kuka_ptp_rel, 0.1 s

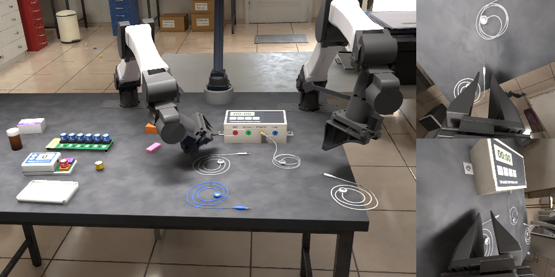R joints 29 54 59 68 38 15, 373 35 47, -40 68 -62, -5 66 75, 20. L joints -12 43 58 82 77 39, 473 325 79, 1 -22 -97, -79 60 -14, 24. Camera 1447 217 569, -88 -16 -44, -16 99 -4

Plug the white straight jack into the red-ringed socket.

L: PTP_REL {A1 -0.87, A2 1.06, A3 -0.26, A4 -0.60, A5 -0.85, A6 2.93}
